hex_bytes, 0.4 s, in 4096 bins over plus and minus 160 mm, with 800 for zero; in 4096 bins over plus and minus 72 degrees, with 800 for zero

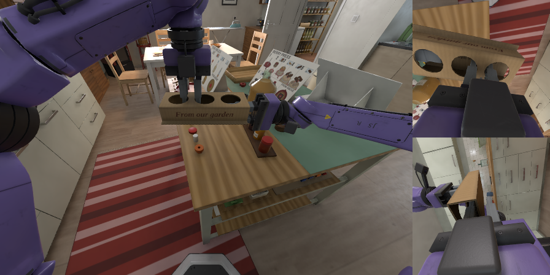R 63 217 328, -100 0 -1, 0 100 0, 24. L -38 182 329, 0 100 0, -100 0 0, 23. Base. Camera 1280, 0 69 72, 100 0 0

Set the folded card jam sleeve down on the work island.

80D8014C2800800800BDA7FD7E682D8018007D5CEA800800800
